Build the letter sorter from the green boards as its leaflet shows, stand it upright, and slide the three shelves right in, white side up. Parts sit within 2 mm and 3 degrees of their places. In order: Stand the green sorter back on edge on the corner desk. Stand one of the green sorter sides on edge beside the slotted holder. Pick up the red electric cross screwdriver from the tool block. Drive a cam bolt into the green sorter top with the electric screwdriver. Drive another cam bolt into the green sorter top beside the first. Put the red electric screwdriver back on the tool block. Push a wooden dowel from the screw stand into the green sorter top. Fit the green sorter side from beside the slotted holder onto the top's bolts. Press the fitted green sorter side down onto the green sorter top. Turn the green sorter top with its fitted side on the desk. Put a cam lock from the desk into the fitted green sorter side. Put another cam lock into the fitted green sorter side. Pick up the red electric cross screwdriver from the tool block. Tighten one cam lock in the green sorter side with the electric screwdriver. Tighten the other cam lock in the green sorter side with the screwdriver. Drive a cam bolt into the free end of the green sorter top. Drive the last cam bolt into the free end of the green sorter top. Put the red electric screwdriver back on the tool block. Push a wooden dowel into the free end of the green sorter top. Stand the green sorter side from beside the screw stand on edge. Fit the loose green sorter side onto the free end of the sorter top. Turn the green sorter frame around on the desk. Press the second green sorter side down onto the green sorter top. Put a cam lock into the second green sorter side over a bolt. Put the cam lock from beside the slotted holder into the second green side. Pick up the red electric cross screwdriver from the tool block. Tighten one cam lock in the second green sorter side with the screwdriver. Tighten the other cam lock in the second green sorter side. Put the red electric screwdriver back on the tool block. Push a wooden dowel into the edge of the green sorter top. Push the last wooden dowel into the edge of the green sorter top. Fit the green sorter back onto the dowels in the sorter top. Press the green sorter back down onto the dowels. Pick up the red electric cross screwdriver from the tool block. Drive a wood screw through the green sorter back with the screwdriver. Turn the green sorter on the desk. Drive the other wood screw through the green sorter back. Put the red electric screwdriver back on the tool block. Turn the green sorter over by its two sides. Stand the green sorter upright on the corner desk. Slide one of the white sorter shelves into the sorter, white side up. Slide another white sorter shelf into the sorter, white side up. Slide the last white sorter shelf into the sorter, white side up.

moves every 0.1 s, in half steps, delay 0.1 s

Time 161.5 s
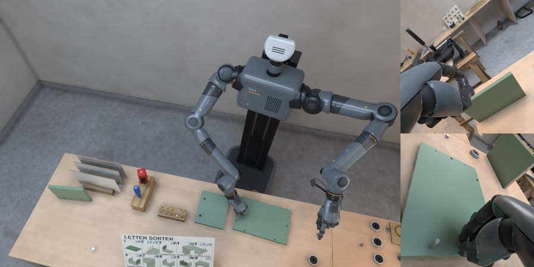C556 R551902390500600500568500427000t517540623i524554624m506552624r487542557e491818477 L629828348498599486516514598000t536423595i530390621m506460565r487462559e694760443

R500500500
hold
R500498500
hold
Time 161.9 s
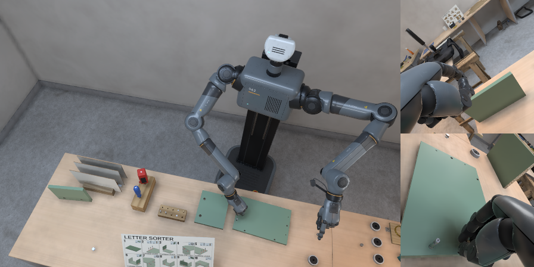C556 R551902390500600500568500427000t517540623i524554624m506552624r487542557e491818477 L629828347498599486516514598000t536423595i530390621m506460565r487462559e694760443

hold
hold
R503498500
R504498501
hold
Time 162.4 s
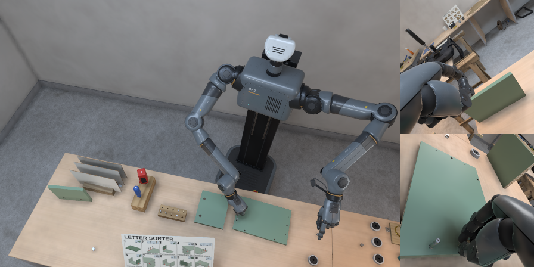C556 R551902390500600500568500427000t517540623i524554624m506552624r487542557e492819477 L629828348498599486516514598000t536423595i530390621m506460565r487462559e694760443

R503498500
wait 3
R499498502
hold
R497500500
hold
R499500502
R499502502
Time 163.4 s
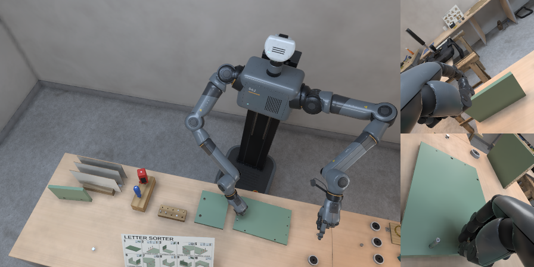C556 R551902390500600500568500427000t517540623i524554624m506552624r487542557e492819477 L629828348498599486516514598000t536423595i530390621m506460565r487462559e694760443

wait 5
R497502503
hold
hold
hold
Rt500503499i500497499m500499499
Rt500497500i500502500m500504500r500499504
Rt500491501i501508501m500510501r500498508
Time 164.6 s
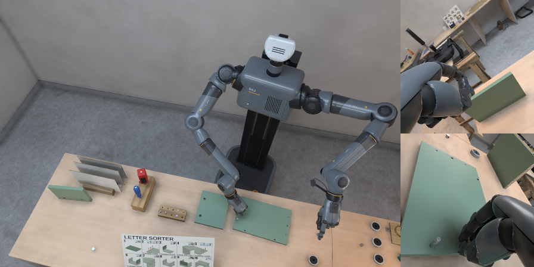C556 R551902390500600500568500427000t517540622i524555624m506553624r487542558e491819477 L629828348498599486516514598000t536423595i530390621m506460565r487462559e694760443

Rt499489501i501509501m500511501r500498508
Ri501508500m500511501r500500506
Rr500500503
R501498498i500501500m500501500r500500501
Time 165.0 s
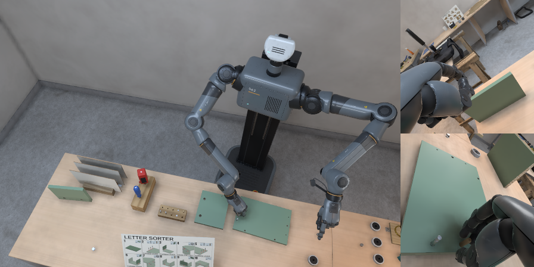C556 R551902391500600500568500427018t516530623i525564624m506565625r487540567e491819477 L629828348498599486516514598000t536423595i530390621m506460565r487462559e694760443

hold
hold
hold
R500490500
R500474500
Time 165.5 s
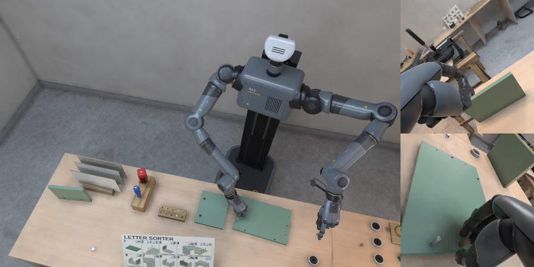C556 R551902390500600500568500427018t516530623i525564625m506564625r487540567e491818477 L629828348498599486516514598000t536423595i530390621m506460565r487462559e694760443

R497466495
R492472485
R491482482
hold
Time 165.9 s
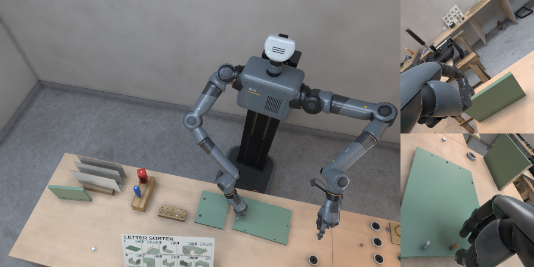C556 R550896388500600500568500427018t516530623i525564625m506564625r487540567e490815476 L629828348498599486516514598000t536423595i530390621m506460565r487462559e694760443

hold
hold
hold
hold
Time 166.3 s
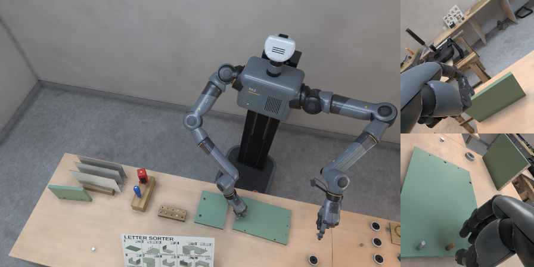C556 R550895388500600500568500427018t516530623i525564625m506564625r487540567e490815476 L629828348498599486516514598000t536423595i530390621m506460565r487462559e694760443

hold
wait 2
R515500494
R526502490
R525506492
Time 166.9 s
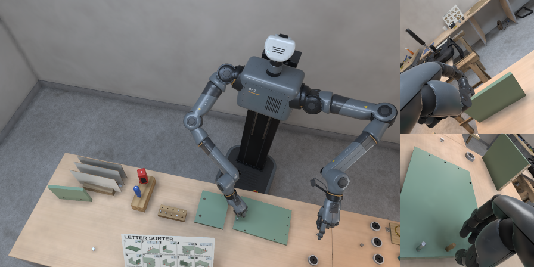C556 R551896387500600500568500427018t516530623i525564625m506564625r487540567e491816475 L629828348498599486516514598000t536423595i530390621m506460565r487462559e694760443

R514510496
R507506498
R500502500
hold
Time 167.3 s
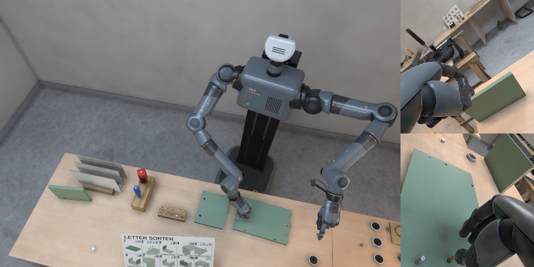C556 R555897386500600500568500427018t516530623i525564625m506564625r487540567e494817474 L629828348498599486516514598000t536423595i530390621m506460565r487462559e694760443

hold
hold
R500504500
R500506500
R502508501
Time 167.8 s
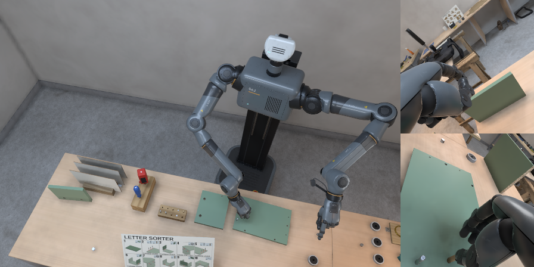C556 R555898386500600500568500427018t516530623i525564625m506564625r487540567e494817474 L629828348498599486516514598000t536423595i530390621m506460565r487462559e694760443

R500508500
R500500500
Rt501500500
hold
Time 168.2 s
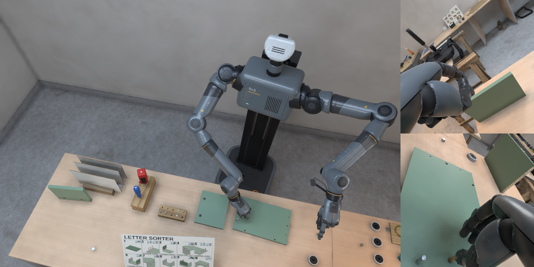C556 R555898386500600500568500427018t516529623i525564625m506564625r487540567e494817474 L629828348498599486516514598000t536423595i530390621m506460565r487462559e694760443

hold
R499500502
hold
Rt500501500
R500504500
R500506500
R500510500
